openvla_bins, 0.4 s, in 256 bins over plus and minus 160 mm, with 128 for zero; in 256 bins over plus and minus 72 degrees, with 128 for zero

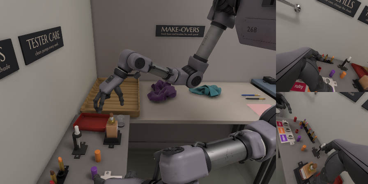R -119 63 778, -1 90 43, -85 22 -49, 96, tips 15 -8 124, 26 104 125, 5 105 125, -11 40 66, -27 38 59. L -66 237 494, -24 18 95, 96 -10 26, 54, tips 15 0 124, 25 -93 126, 5 -43 74, -11 -40 66, -27 -38 59. Base. Camera 574, 2 -90 -43

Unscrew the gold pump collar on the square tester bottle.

127 159 140 128 142 135 171 128 139 128 127 117 128 128 117 128 128 128 128 128 128 128 128 128 128 128 128 128 142 128 128 128 128 128 128 128 128 128 128 128 128 128 128 128 128 128 128
